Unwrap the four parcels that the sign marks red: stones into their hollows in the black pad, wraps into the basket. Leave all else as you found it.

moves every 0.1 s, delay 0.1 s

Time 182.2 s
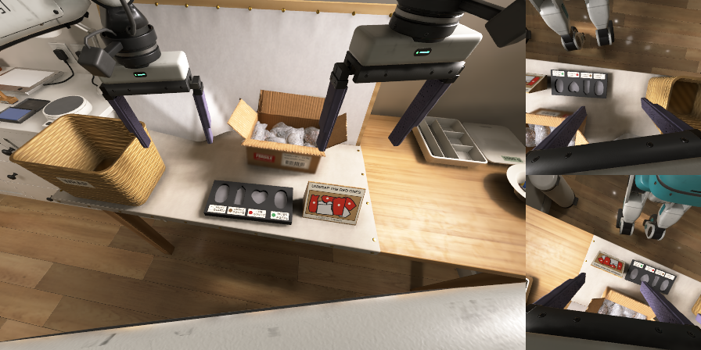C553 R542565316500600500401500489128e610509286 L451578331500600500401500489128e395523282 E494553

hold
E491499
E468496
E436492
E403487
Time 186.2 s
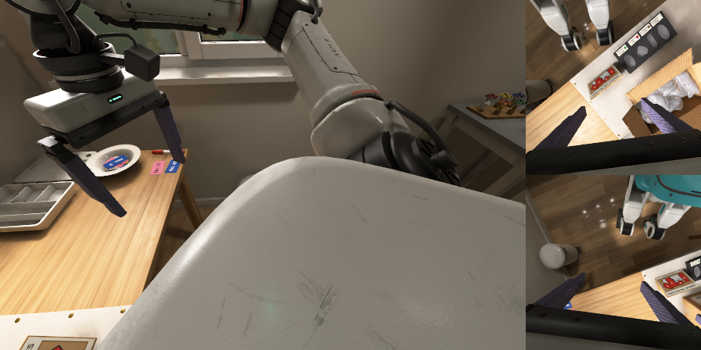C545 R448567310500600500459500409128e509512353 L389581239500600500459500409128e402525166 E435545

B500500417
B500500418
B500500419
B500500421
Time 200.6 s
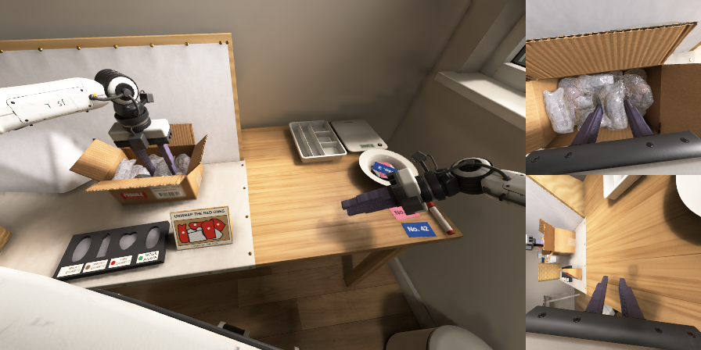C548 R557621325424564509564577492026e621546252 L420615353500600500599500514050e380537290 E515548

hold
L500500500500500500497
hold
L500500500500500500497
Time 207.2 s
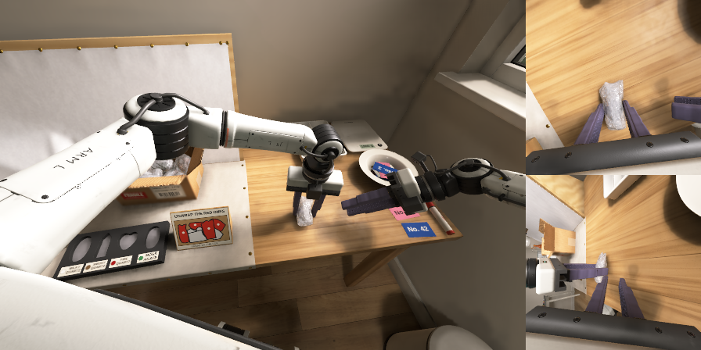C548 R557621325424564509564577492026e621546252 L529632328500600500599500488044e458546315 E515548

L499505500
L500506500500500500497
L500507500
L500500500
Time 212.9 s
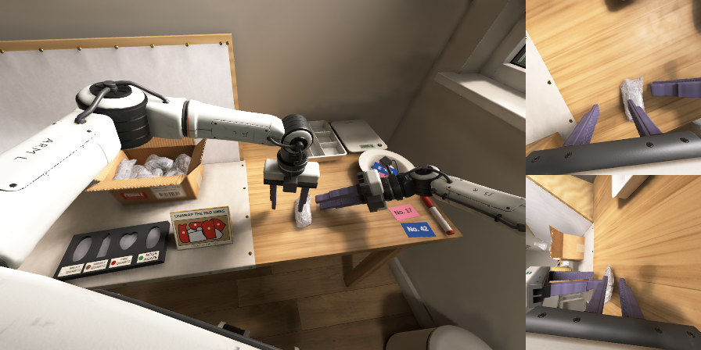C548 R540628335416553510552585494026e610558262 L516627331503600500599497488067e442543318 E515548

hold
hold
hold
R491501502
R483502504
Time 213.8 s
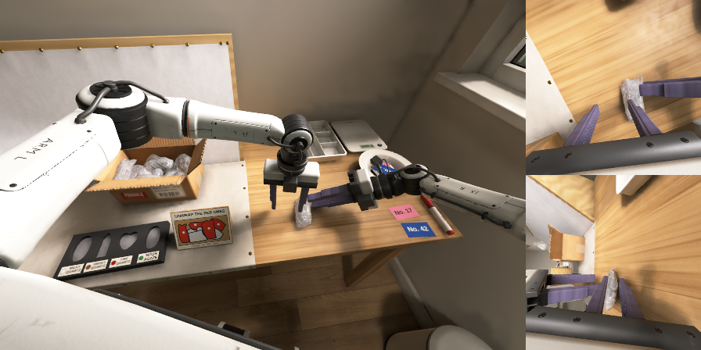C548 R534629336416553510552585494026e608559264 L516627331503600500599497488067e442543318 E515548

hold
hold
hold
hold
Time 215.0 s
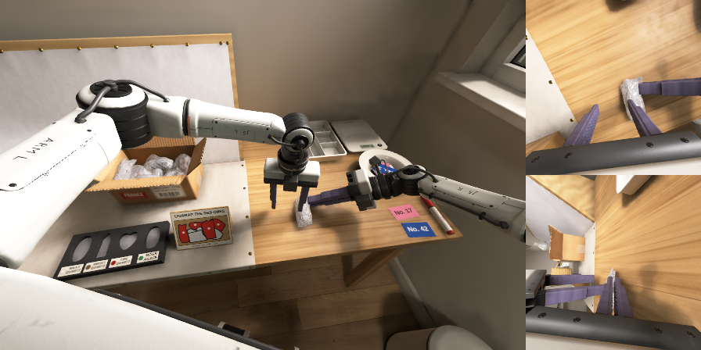C548 R534629336415552510552585494004e608559264 L516626331502600499599498488065e443542318 E515548

R502504500 L523494508501500502500
R502506500 L516499506
R501505500
R500504500500500499500
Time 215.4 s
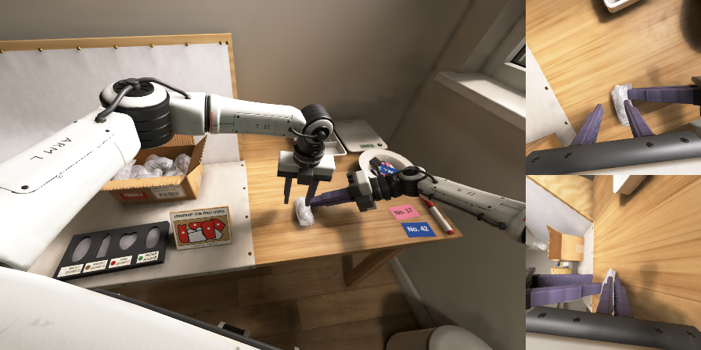C548 R535630336415552510552585494004e607560264 L523624333500600500599500488050e452542317 E515548

hold
hold
hold
hold
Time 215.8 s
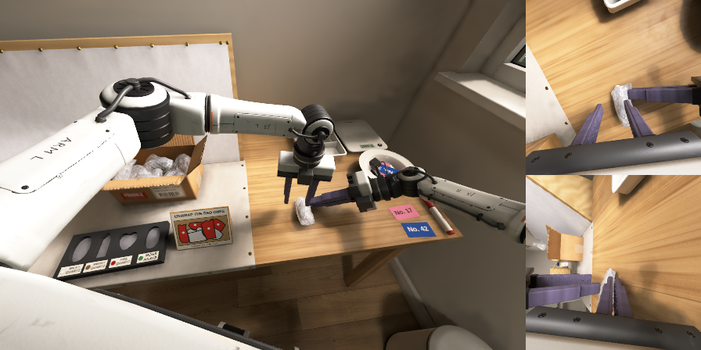C548 R535631336415553510552585494004e607560264 L523624333500600500599500488050e452542317 E515548

L495503499
L490507499
L492510499
L497512500
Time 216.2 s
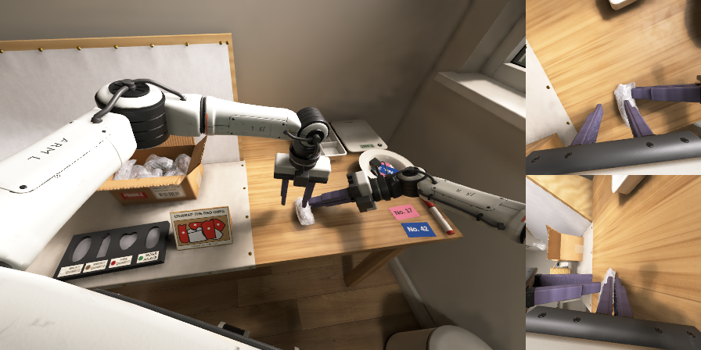C548 R535631336416553510552585494004e607560264 L521626333500600500599500488050e450542317 E515548

L499513500
L498515500
R499502500 L498519500
R500502500 L498521500
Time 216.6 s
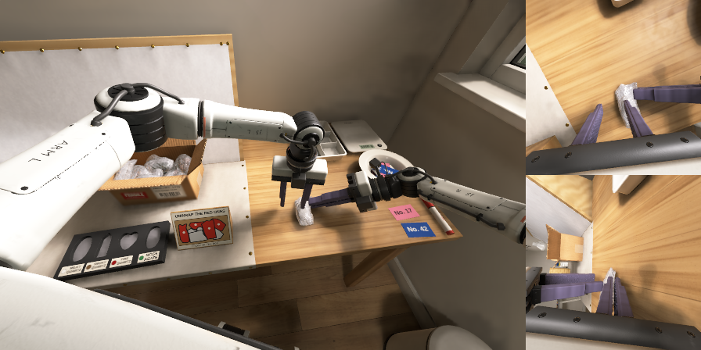C548 R535631336416553511552585494004e607560265 L521627334502600500599498488049e449544318 E515548

R503502500 L494521500
R507503499 L490521500
R509503500 L488521501
R511504500 L485520501
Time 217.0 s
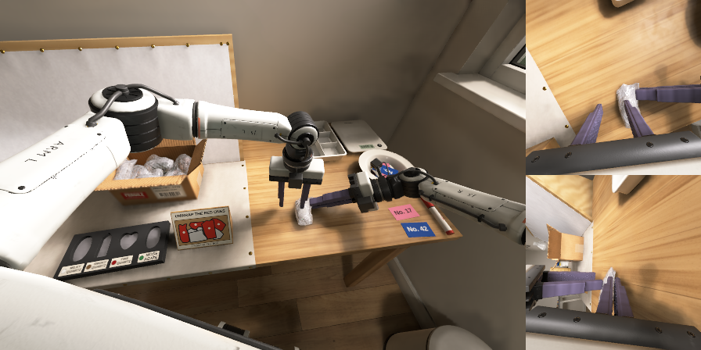C548 R536630336415552510552585494004e608560265 L520628334505600500599495487051e446544318 E515548

R513504501 L483520501
R515504502 L482520501
R514505503 L483519501
hold
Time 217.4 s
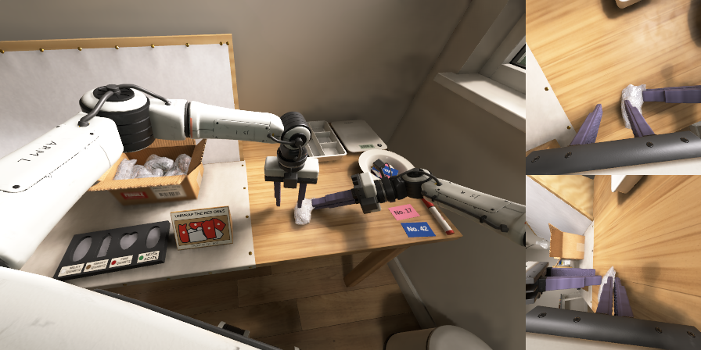C548 R537630335414551509551586494005e608561264 L518628335507600500599494488052e443544318 E515548

L487518498
R512505503
hold
hold
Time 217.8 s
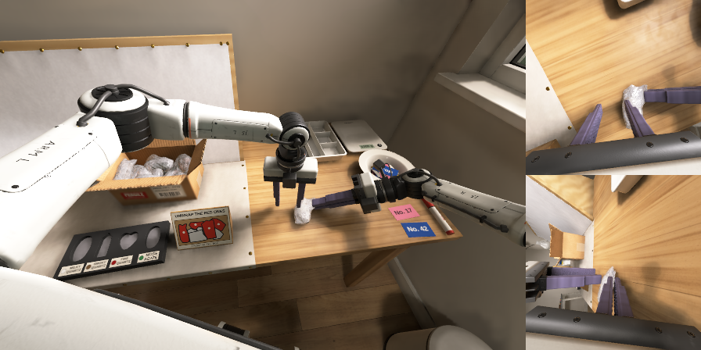C548 R538630335414551509550586494005e608561264 L518628335507600500599494488052e442544318 E515548

R516506503 L486520498
R521506503 L483523499
R524507504 L481525499
R525508505 L480527498
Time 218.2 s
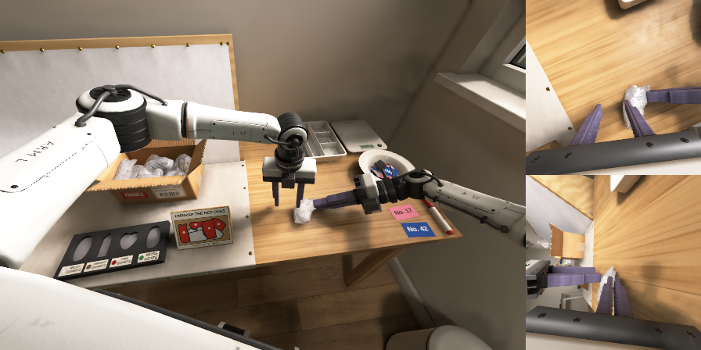C548 R539630334414550508550586494005e608561264 L517629335508600501599493488053e441544318 E515548

R524507505
hold
L499505501
hold
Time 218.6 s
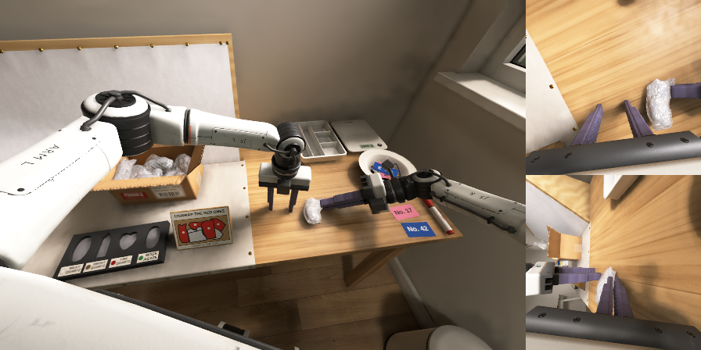C548 R544631335415552510552585494004e609561263 L512634334500600500599500488050e441546318 E515548

L499502501500501500490
L499494501
L501483501
L507474499
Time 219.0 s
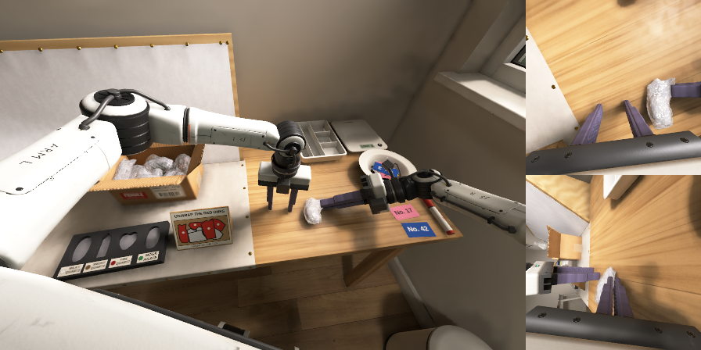C548 R544631335415552510552585494004e609561262 L512632334500600500599500487050e441546317 E515548

L513475497
L524485495
L531497494
L532504494
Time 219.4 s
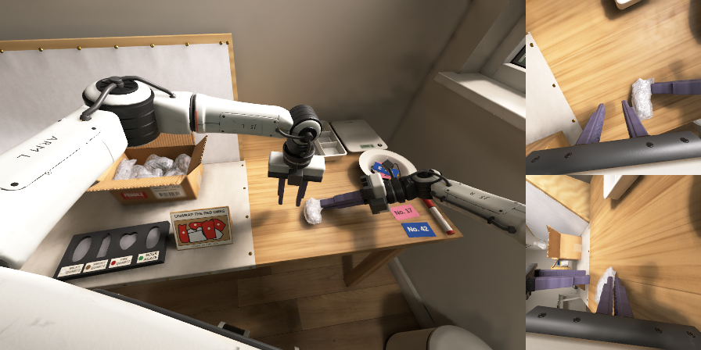C548 R544631335415552510552585494004e609561262 L520624332500600500599500487040e446541318 E515548

L527506495
L515511497
L504515499
L499516501
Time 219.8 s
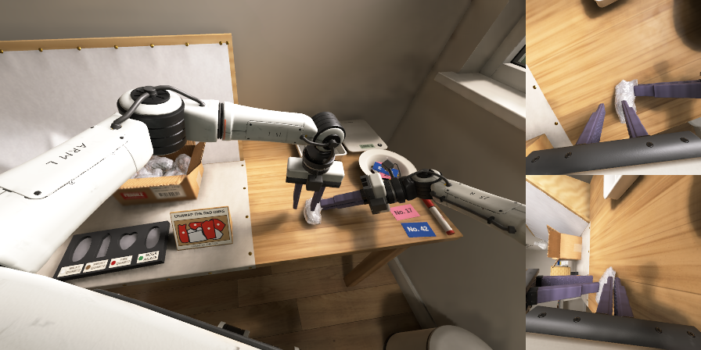C548 R544631335415552510552585494004e609561263 L529627331500600500599500487039e457544316 E515548

L497520501
L496524501500500501500
R502503502 L496527501
R503503503 L494527500
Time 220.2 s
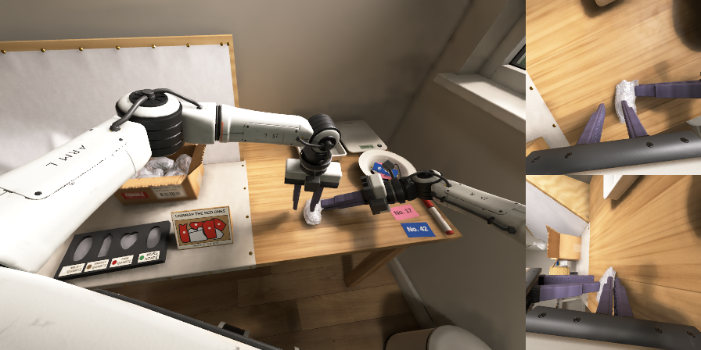C548 R545632336416553510552585494004e609561263 L529628332503600499599497487039e456545317 E515548

R505504503 L491527500
R506504504 L488526499
R507504504 L486526499
R509504505 L483526498
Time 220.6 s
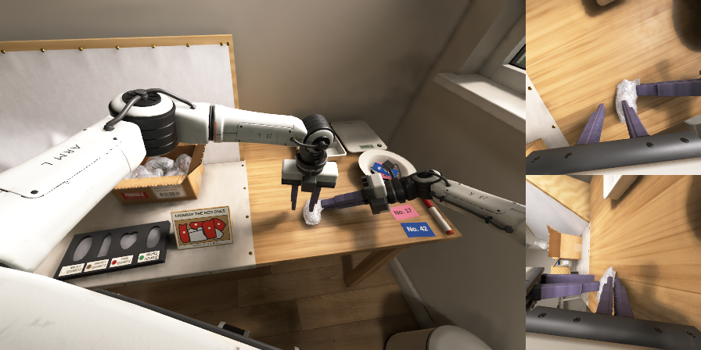C548 R545632335415552509551586494004e608562264 L528628331505600499599495487041e453545317 E515548

R511504506 L481526497
R512505506 L480525497
R514505507 L479525497
hold
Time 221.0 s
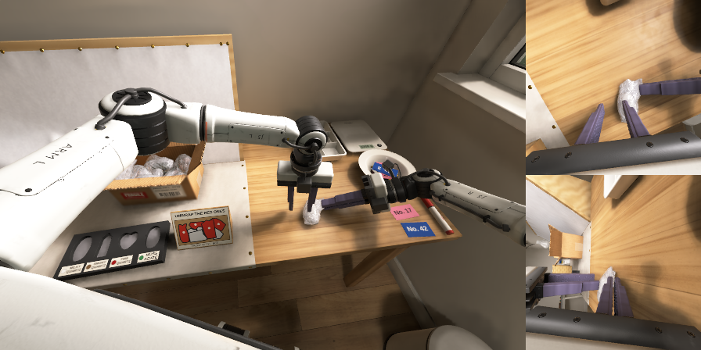C548 R545631335414551508550586494005e607562264 L526628331508600500599492488043e449545318 E515548

hold
L482524497
hold
L482525497
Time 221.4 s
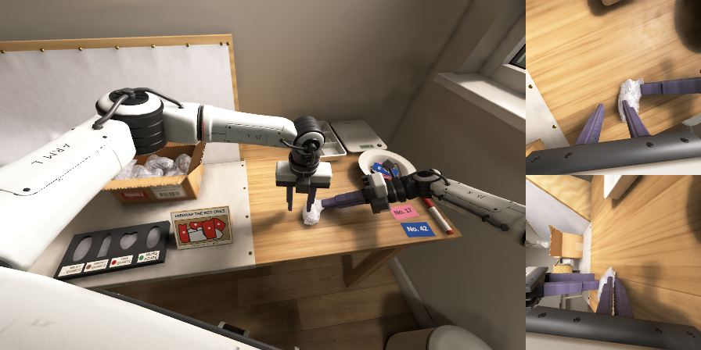C548 R545631335414550508550586494005e607562264 L526628331509600501599491488043e448545318 E515548

R515506508 L479526496e508503499
R517507509 L476528495e504504499
R519508509 L474529495499501511507
R520508510 L474529494
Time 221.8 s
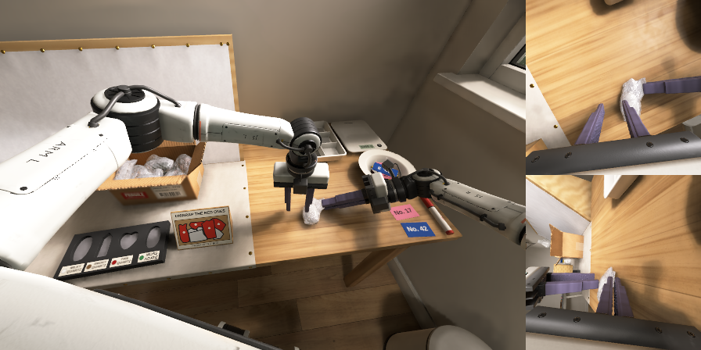C548 R546632336414550508550586494004e606563265 L523630331507600501599493489041e447544318 E515548

R514507506 L494513498
hold
hold
hold
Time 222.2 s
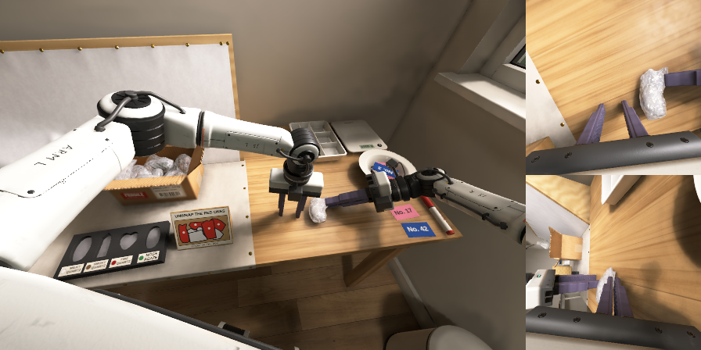C548 R548632337414551509550586495004e606563265 L519634329500600500599500488040e448546317 E515548

hold
hold
R506505503 L498496499499500500494
R503503502 L498486500
R499502501 L503482503499500494500
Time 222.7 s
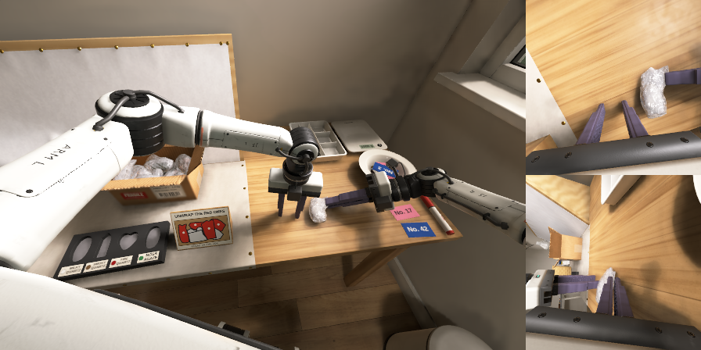C548 R548631337415551509551586494004e606562264 L518633329500600499599500488040e447546317 E515548

R495500499 L506486503498501487500
R491499498 L506491503498500483500
R488499498e502495500 L507493503497500481500
R489500498 L508494502497500480500
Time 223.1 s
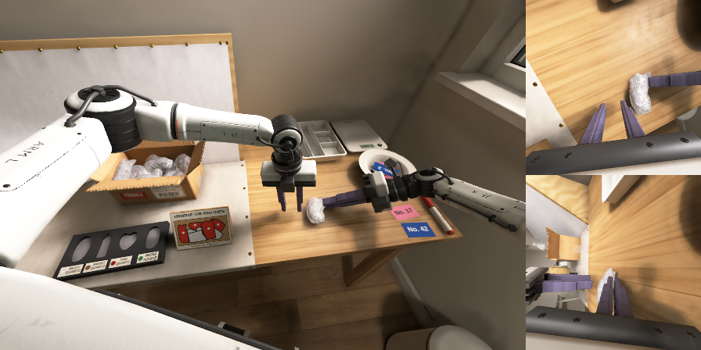C548 R546631336416553510553585494004e608561263 L520627330520598497597480488034e437545318 E515548

R489500498 L507494503497500481500
R491500498 L506495502497500483500
R493500498 L506496502498500486500
L503498501499500492500
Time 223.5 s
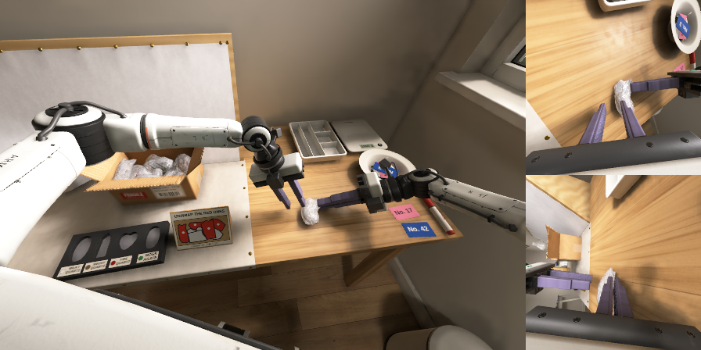C548 R541631335416553510553585494004e609559263 L523624331545589493588454489034e423550315 E515548

hold
R500501500
hold
hold
hold
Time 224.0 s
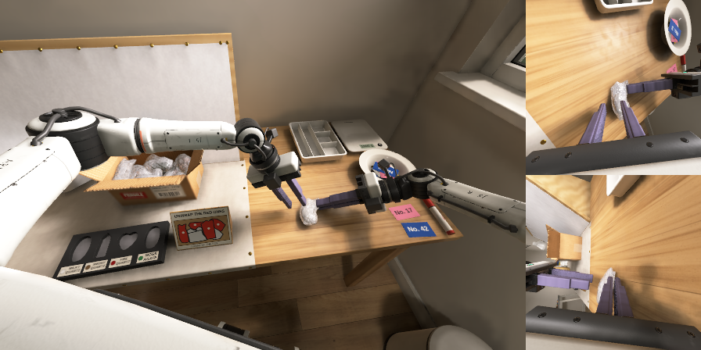C548 R541631335416553510552585494004e609559263 L524623331549587493586450489034e420552314 E515548

hold
R499500499
hold
R500501500
hold
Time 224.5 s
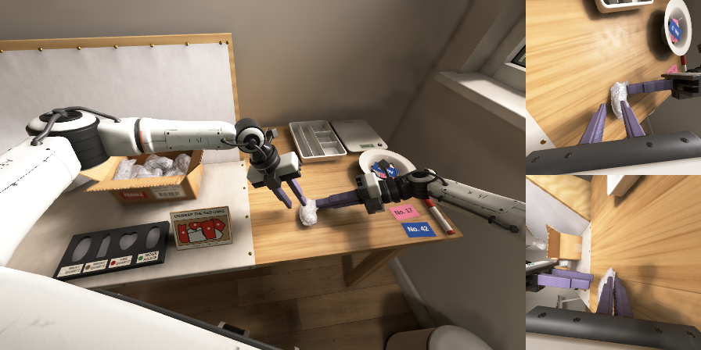C548 R540631334416553510552585494004e609559262 L524624331549587493586450489034e420552314 E515548

hold
hold
L503505504500500499494
L506509508500500497500
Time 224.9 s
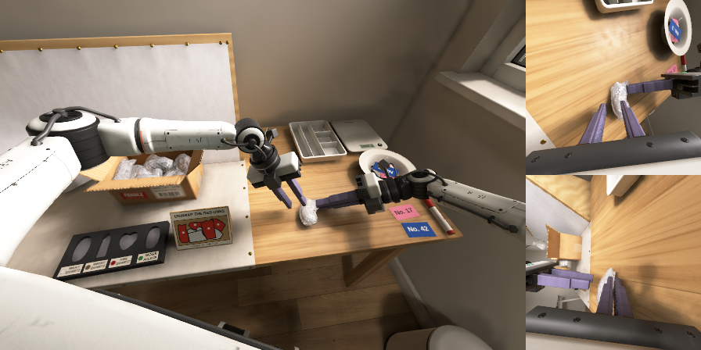C548 R540631334416553510552585494004e609559263 L524624331549587493586450489034e420552314 E515548

L508512510499500496500
L509513511499500497500
L508512507500500498500
L507510502
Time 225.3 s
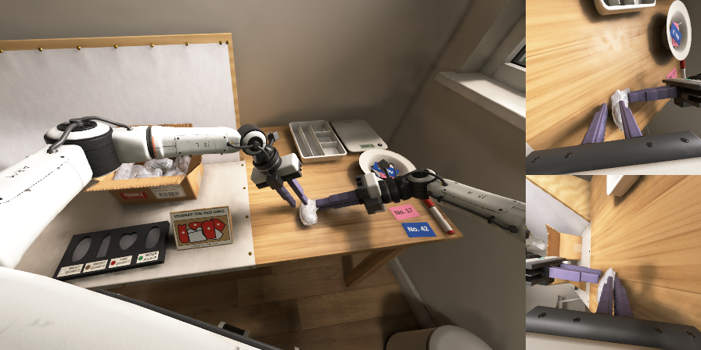C548 R540631334416553510553585494004e609559262 L528629335553584492584446490028e423556314 E515548

L505508500
L504508499500500500472
L502508499
hold
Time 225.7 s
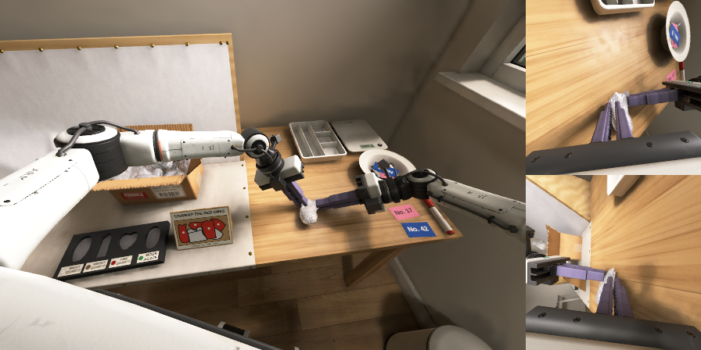C548 R540631334416553510553585494004e609559263 L530631336555583492583445489005e425558314 E515548

hold
L499505499
hold
L499506499
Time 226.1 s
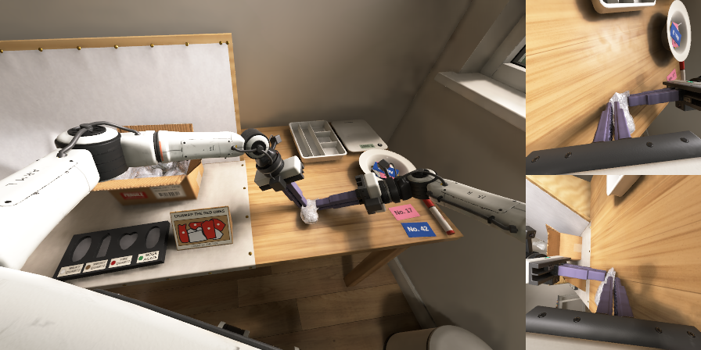C548 R540631334416553510553585494004e609559263 L530631336555583492583445489005e425559314 E515548

hold
L499504499
hold
hold
R504500500 L495503499
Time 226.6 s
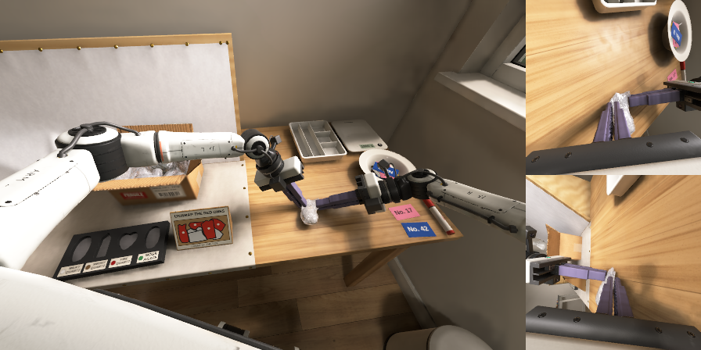C548 R540631334416553510553585494004e609559263 L530631336555583492583445490005e425559314 E515548

R508500499 L491503500
R511501499 L488503500
R513501500 L486503501
R516501501 L483503502
